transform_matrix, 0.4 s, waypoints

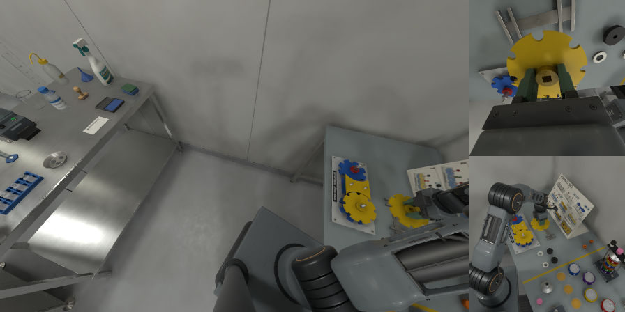R 472 -283 994, 0 1 -100, -97 -26 0, 37. Base. Camera -5 204 1600, 43 28 -86, 55 -83 0
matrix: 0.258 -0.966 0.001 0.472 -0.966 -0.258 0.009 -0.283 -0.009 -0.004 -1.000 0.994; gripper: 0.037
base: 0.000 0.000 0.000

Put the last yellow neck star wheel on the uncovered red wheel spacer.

matrix: 0.258 -0.966 0.000 0.473 -0.966 -0.258 0.009 -0.283 -0.009 -0.002 -1.000 0.994; gripper: 0.027
base: 0.072 0.000 0.005
